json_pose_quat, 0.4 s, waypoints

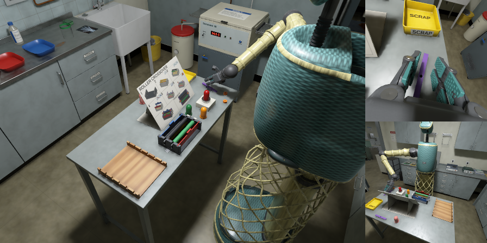R 578 -484 69, 68 -28 -68, -39 -92 -1, 34. Base. Camera 134 951 1105, 30 -65 -70, -91 -42 0
{"arm": {"position": [0.578, -0.484, 0.069], "rotation": [0.078, 0.898, -0.185, 0.392], "gripper": 0.034}, "base": [0.000, 0.000, 0.000]}

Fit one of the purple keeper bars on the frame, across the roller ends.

{"arm": {"position": [0.577, -0.482, 0.041], "rotation": [0.077, 0.898, -0.185, 0.392]}}
